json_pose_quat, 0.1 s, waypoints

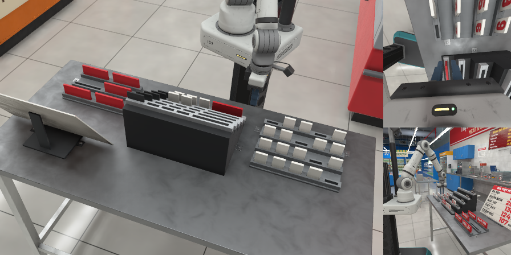R 387 312 122, 1 0 -100, 94 34 0, 20. Base. Camera 1303 768 957, -56 -44 -70, -64 77 3
{"arm": {"position": [0.387, 0.312, 0.122], "rotation": [0.002, 0.575, 0.818, 0.001], "gripper": 0.020}, "base": [0.000, 0.000, 0.000]}

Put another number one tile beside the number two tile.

{"arm": {"position": [0.372, 0.338, 0.115], "rotation": [-0.001, 0.574, 0.819, 0.002]}}
